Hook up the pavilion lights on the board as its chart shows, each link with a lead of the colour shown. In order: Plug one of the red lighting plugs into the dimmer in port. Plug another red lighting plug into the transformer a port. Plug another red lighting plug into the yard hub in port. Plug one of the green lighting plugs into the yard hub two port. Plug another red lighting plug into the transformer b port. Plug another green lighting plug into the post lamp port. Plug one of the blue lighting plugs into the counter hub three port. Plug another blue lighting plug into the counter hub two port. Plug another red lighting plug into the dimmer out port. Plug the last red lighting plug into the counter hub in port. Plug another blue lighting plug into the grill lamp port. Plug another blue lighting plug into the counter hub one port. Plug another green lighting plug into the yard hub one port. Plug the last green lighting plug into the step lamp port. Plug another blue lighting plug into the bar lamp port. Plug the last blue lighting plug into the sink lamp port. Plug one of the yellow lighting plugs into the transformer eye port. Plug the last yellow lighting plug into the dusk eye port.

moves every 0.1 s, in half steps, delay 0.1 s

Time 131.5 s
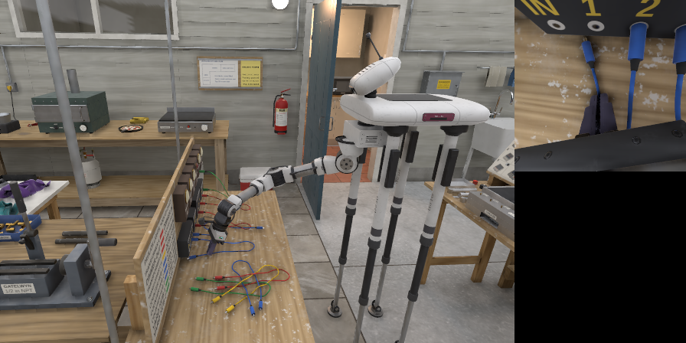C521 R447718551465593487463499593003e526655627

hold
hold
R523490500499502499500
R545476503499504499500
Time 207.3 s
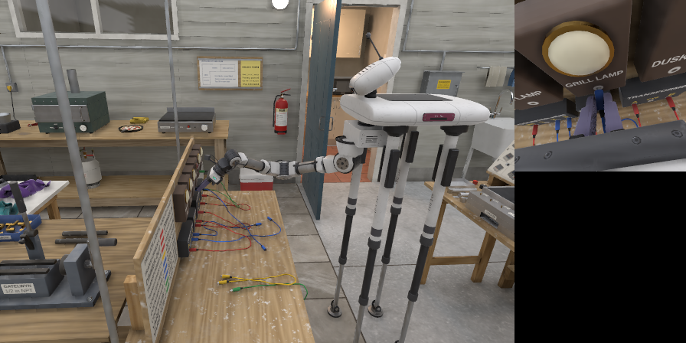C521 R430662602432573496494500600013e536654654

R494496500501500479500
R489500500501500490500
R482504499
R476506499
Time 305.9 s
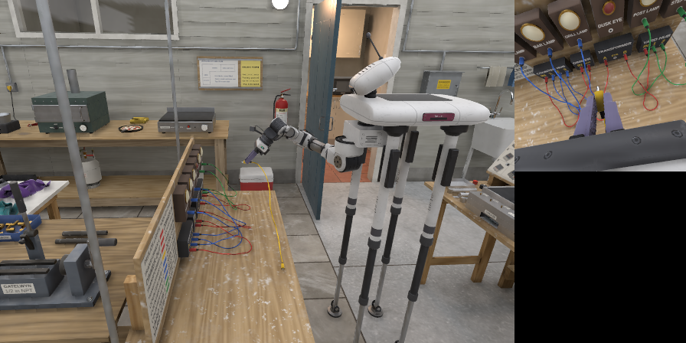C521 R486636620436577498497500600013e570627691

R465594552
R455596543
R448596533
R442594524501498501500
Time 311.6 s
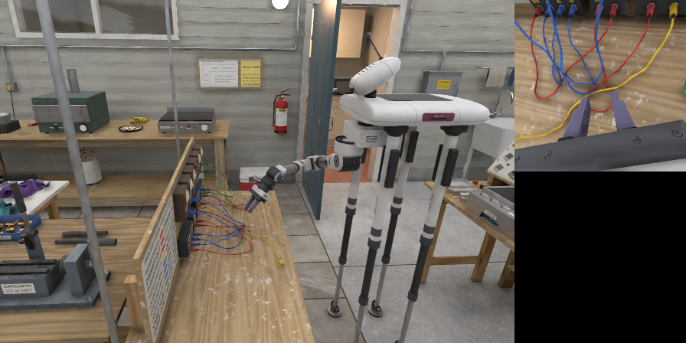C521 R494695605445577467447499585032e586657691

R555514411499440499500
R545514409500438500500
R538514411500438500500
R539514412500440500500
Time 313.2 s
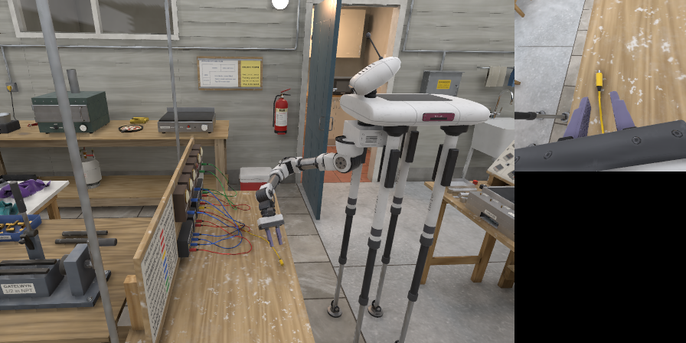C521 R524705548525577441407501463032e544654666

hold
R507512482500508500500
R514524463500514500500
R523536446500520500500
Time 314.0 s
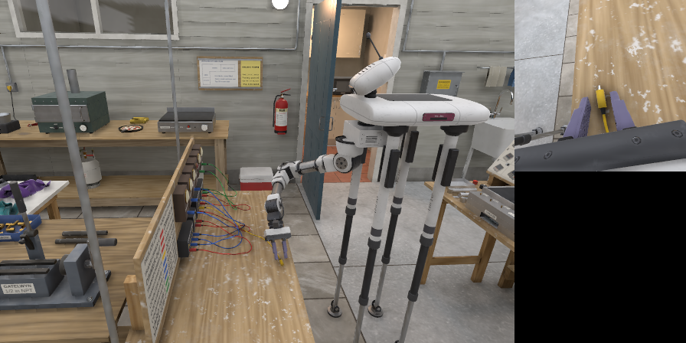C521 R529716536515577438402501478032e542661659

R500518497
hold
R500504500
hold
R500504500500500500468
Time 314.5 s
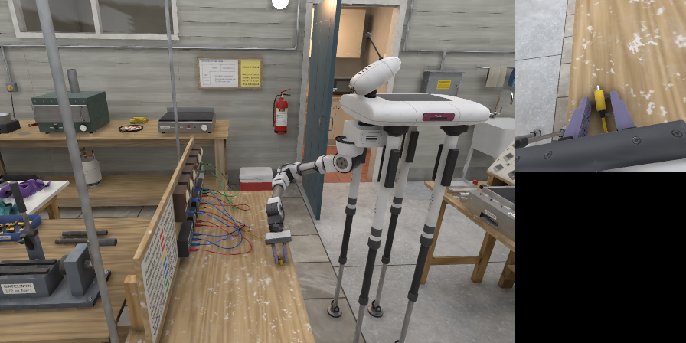C521 R529718535514577437402500478032e542662658

hold
hold
hold
R504504501501500499500
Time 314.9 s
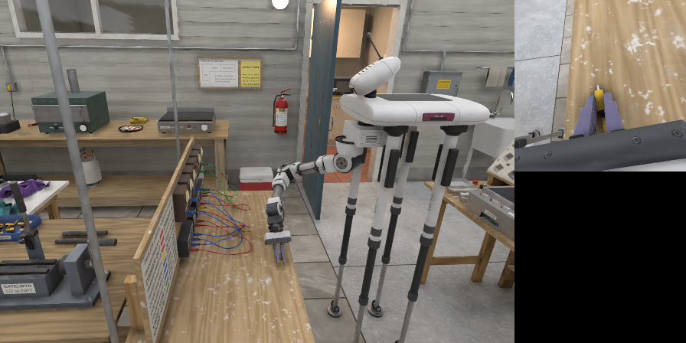C521 R528718535513576437402500479013e542662659

hold
hold
hold
R501476501
R499446507501502499500
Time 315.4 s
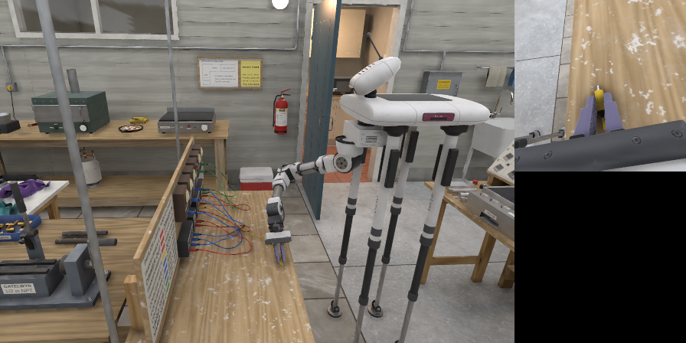C521 R529716535514577437402500479013e542661659

R487418521500512500500
R477412540500522500500
R468414558500530500500
R459422569499534499500
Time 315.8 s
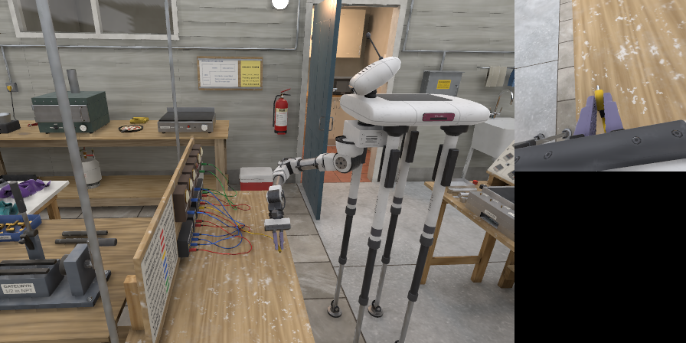C521 R524699543505577436400500493013e544652667

R452436579499540499500
R448450586500546500500e561480561
R445458592500548500500
R444462593500548500500
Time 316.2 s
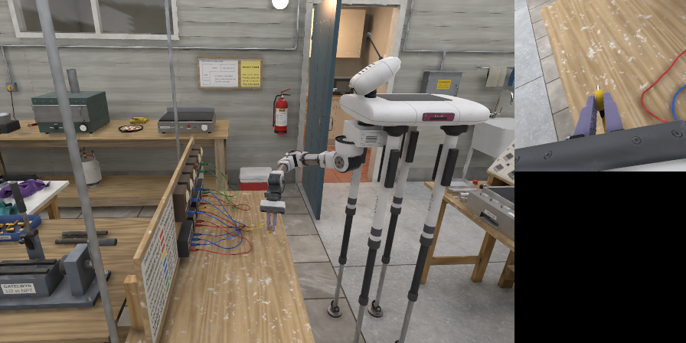C521 R514688560484576437403500524013e556647680

R444462593501548499500
R444462596501550499500
R444462596500550500500
R445464598500548500500
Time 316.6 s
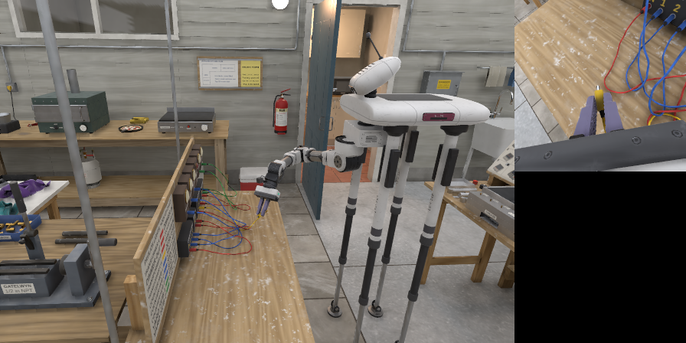C521 R502680580464577447418501557013e568643688

R446462596500548500500
R445462598500548500500
R445462598501550501500
R445464598503548500500
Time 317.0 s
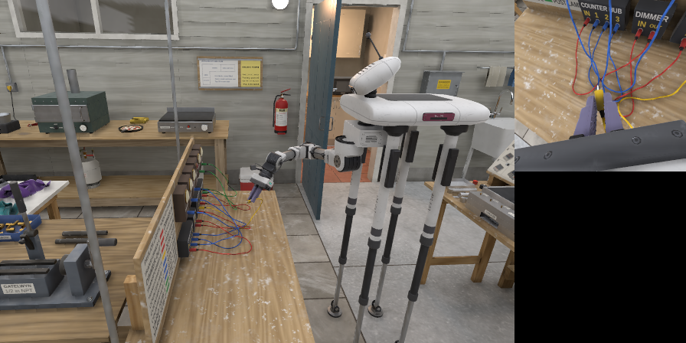C521 R491672600448577462442501581013e576639693

R439464595500548500500
R434466589500544500500
R422470578500540500500
R412472568500534500500
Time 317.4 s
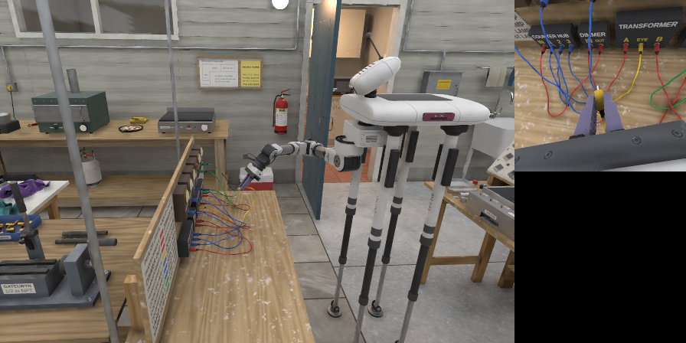C521 R477665619439577481470500595013e575634693

R405476558500532500500
R403478553501528501500
R397484541501522501500
R394490530501516501500
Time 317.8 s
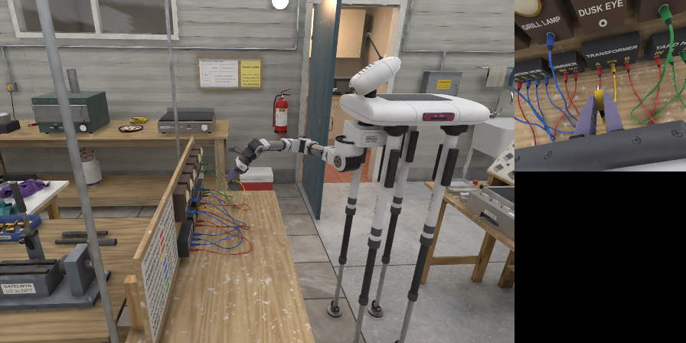C521 R457660630437577493490500599013e564630688

R395498514501510501500
R401504503
R419506496
R441506494
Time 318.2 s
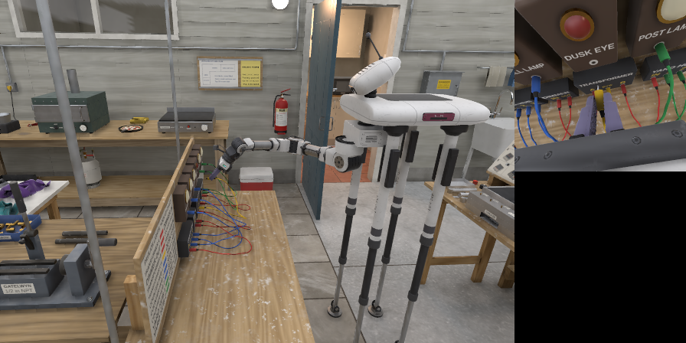C521 R437661632436577497495500600013e551629679

R467504496499500501500
hold
hold
hold
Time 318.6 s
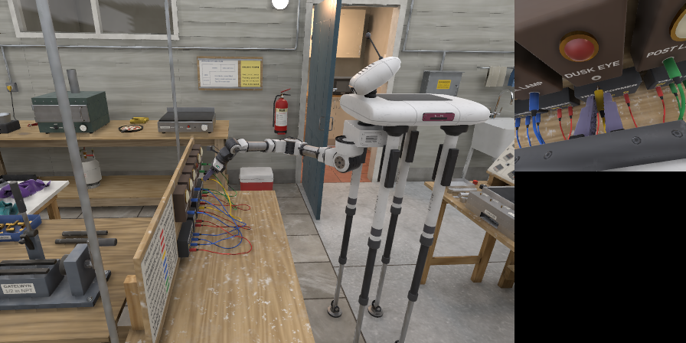C521 R433661631436577496495501600013e548629677

hold
hold
hold
hold
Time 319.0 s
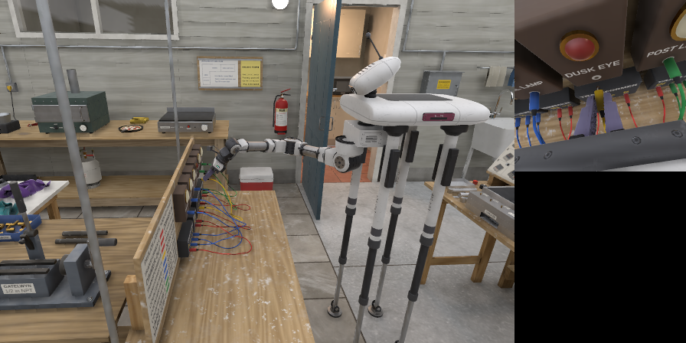C521 R433661631436577496495500600013e548629677

hold
hold
hold
hold
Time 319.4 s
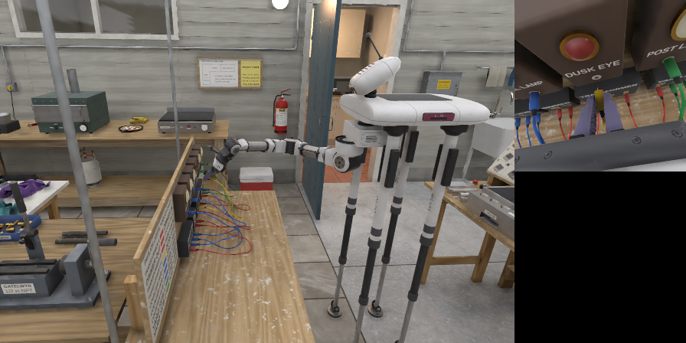C521 R433661631436577496495500600013e548629677

hold
hold
hold
hold
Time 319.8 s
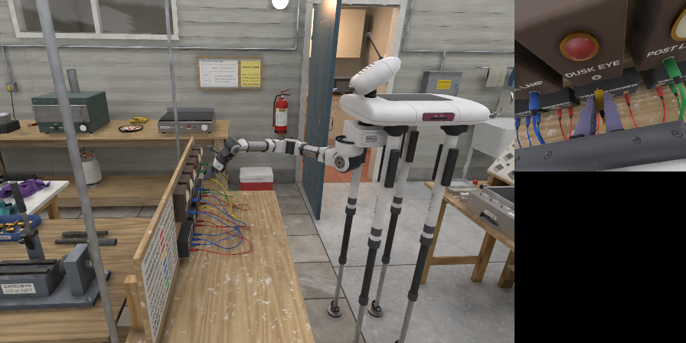C521 R433661631436577496495500600013e548629677

hold
R492504500
R482506499
R479506499
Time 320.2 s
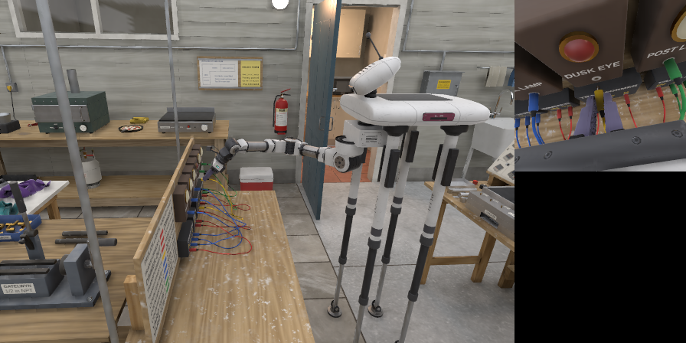C521 R431662631436577496494500600013e547629676

R480504497
R482500499
R482496499
R484500499501500501500
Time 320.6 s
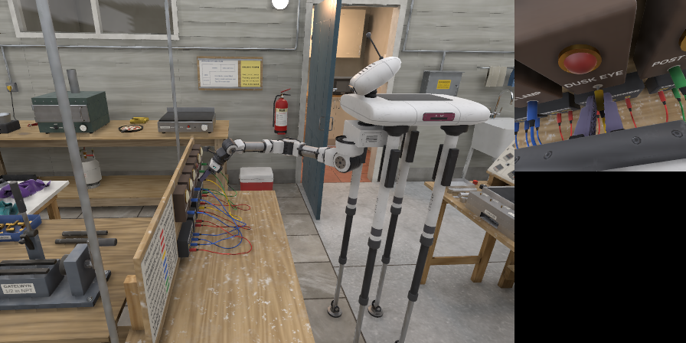C521 R428662631437577496494500600013e544629673

hold
hold
hold
hold
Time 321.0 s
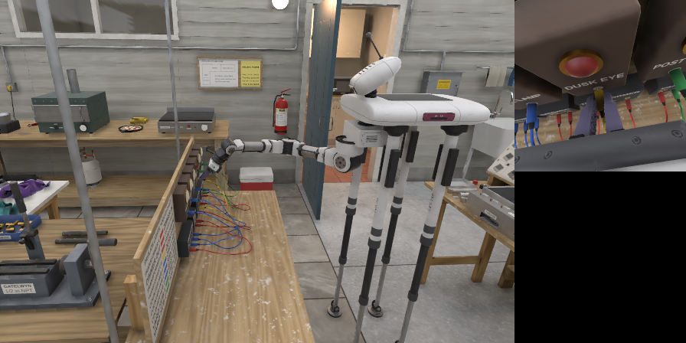C521 R428662631437577497495500600013e544629673

R482500499
R473502499
R476502499
hold
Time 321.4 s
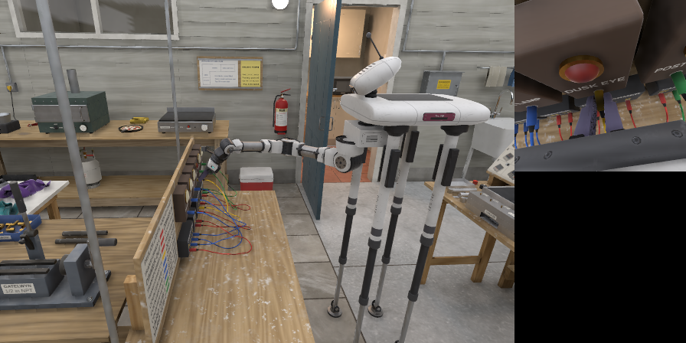C521 R427662631438578497494500600013e543628671

hold
hold
R492502500
R500500500
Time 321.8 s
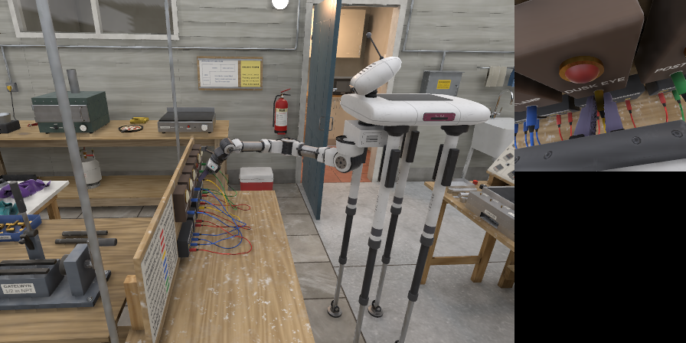C521 R427662631437578497494500600013e543628672

R501498499
R501498499
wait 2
R499500499500500500519
R497500500
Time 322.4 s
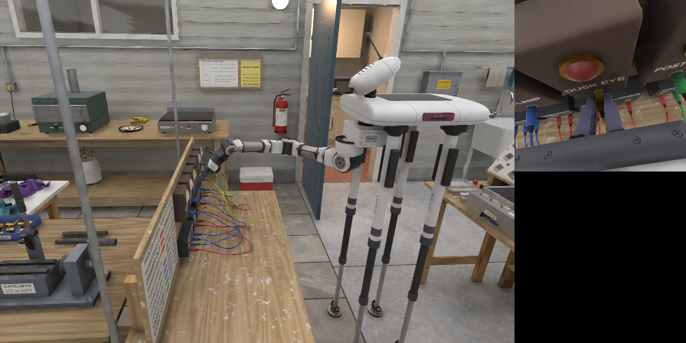C521 R427662631436577497495500600013e544629672

hold
R500496500
R514480500
R535466501
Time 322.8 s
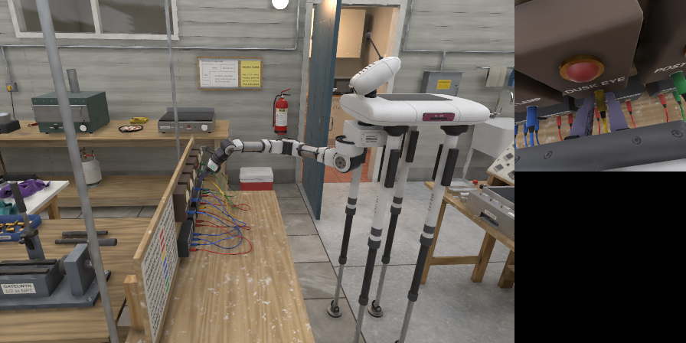C521 R427662631436577497495500600032e544628673

R564466504
R588480505
R600490504
R603490501500498500500
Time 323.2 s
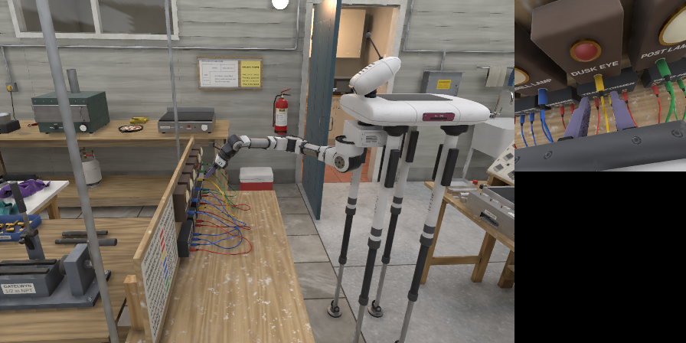C521 R441656632436577497495500600032e555627682

R593472500500492503500
R581450498499486507500
R568430494497480508500
R557424491499478510500
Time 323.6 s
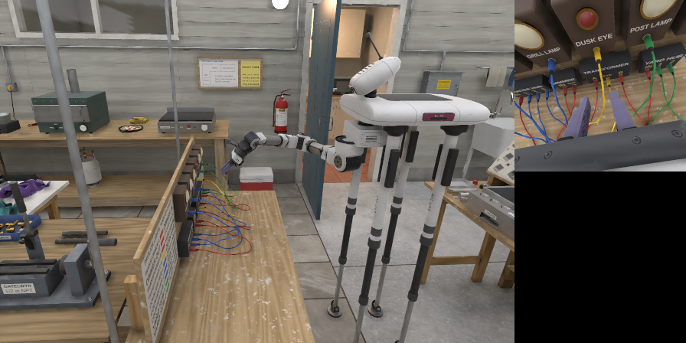C521 R459648632433574492488500599032e568625691

R545432491500480508500
R534450494499484507500
R517472497
hold
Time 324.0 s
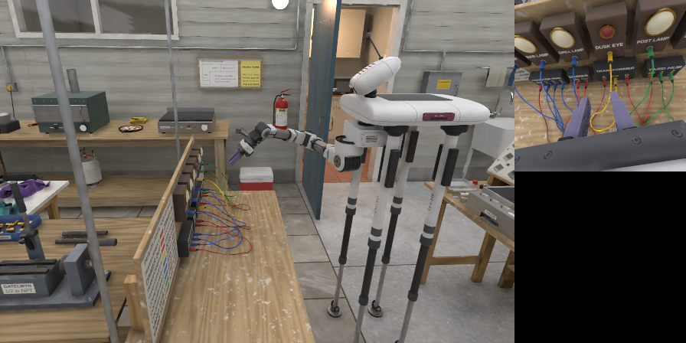C521 R468636630430570483476500597032e574624694

R499500499500498500500
hold
R501500501
hold
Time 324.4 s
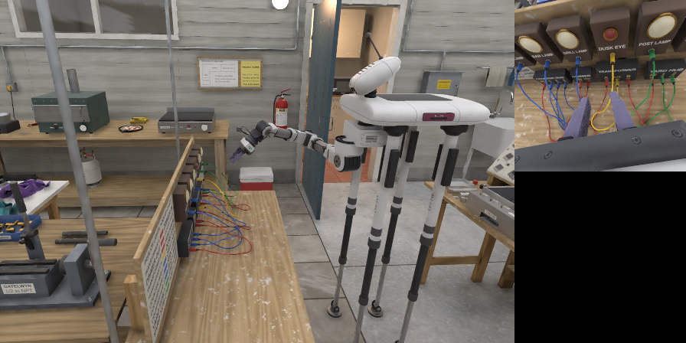C521 R468635630431570482475500597032e574624694

R500500500
hold
hold
hold
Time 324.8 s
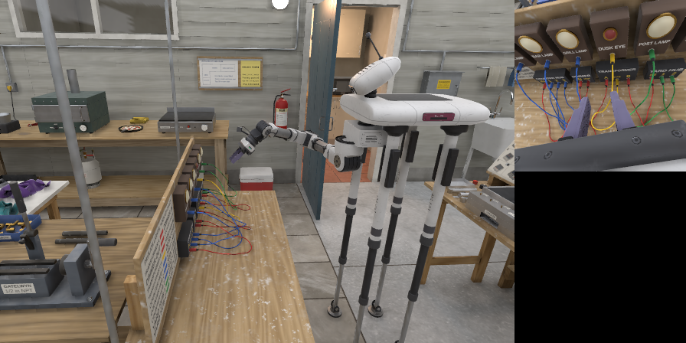C521 R468635630431570482475500597032e574624694

hold
hold
hold
hold
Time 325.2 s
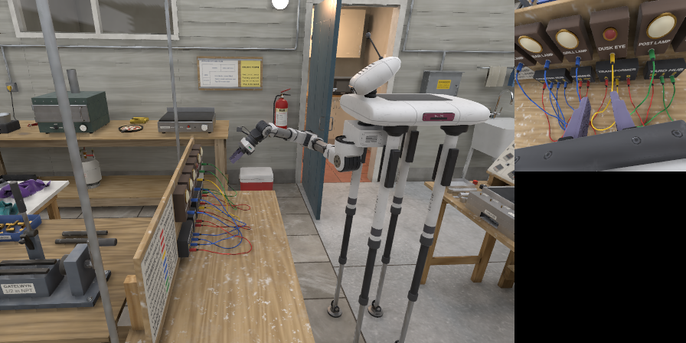C521 R468635630431570482475500597032e574624694

done
